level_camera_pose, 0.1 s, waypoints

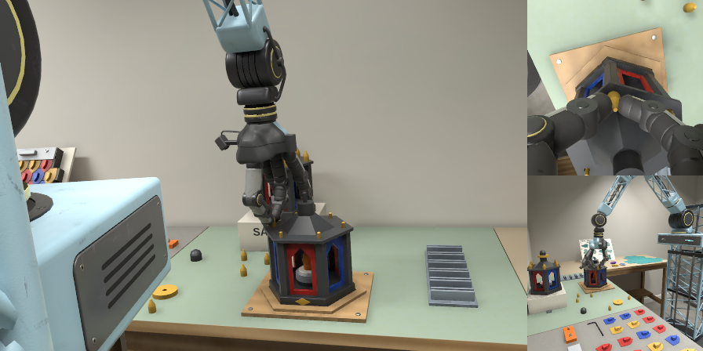R -8 260 921, 2 100 5, 53 -5 85, 4, tips 0 -15 174, 30 102 174, 0 12 177, -30 95 176. Camera 423, -2 20 98, 100 8 0
R498565480502600505553495585004t500500500i500500500m500500500r500500500

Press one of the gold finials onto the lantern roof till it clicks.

R498565480502600504553495585000t500521491i500506496m500466482
